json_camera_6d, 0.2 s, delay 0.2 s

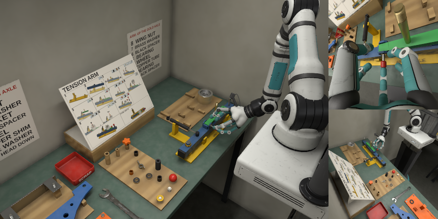R 257 71 1317, -78 38 49, 58 74 34, 62, tips 0 -49 146, 28 -8 146, 24 33 146, -16 23 148, -38 -12 146. Base. Camera 953, 2 -79 -61
{"arm": {"position": [0.257, 0.071, 1.317], "rotation": [0.237, -0.551, 0.800, 0.577, 0.743, 0.340], "gripper": 0.062, "thumb": [0.000, -0.049, 0.146], "index": [0.028, -0.008, 0.146], "middle": [0.024, 0.033, 0.146], "ring": [-0.016, 0.023, 0.148], "little": [-0.038, -0.012, 0.146]}, "base": [0.000, 0.000, 0.000]}

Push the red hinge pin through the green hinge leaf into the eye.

{"arm": {"position": [0.243, 0.066, 1.326], "rotation": [0.250, -0.557, 0.792, 0.557, 0.752, 0.353], "gripper": 0.049, "thumb": [0.000, -0.049, 0.146], "index": [0.028, -0.008, 0.146], "middle": [0.024, 0.033, 0.146], "ring": [-0.016, 0.013, 0.147], "little": [-0.039, -0.013, 0.147]}, "base": [0.000, 0.000, 0.000]}
